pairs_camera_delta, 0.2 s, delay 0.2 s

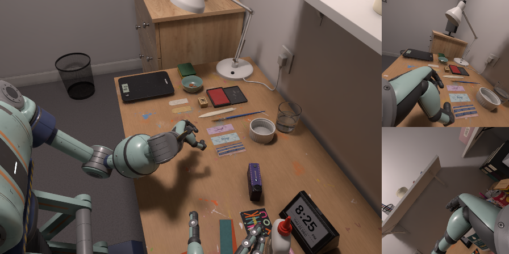R 61 174 557, 30 -66 69, 95 14 -29, 96, tips 15 -12 123, 21 106 124, 4 106 125, -13 107 122. L 33 33 996, 72 28 64, 35 64 -68, 24, tips 16 -19 106, 16 -74 108, 6 -43 74, -10 -41 66. Camera 807, 0 -73 -69

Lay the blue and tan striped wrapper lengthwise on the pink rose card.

R: position x=+0 y=+0 z=+0 rotation rx=+0.0 ry=+0.0 rz=+0.0 | L: position x=-7 y=+1 z=-4 rotation rx=+0.9 ry=+1.4 rz=-1.2 grip=+1 thumb thumb_x=+0 thumb_y=+0 thumb_z=+0 middle middle_x=+0 middle_y=+0 middle_z=+0 ring ring_x=+0 ring_y=+0 ring_z=+0
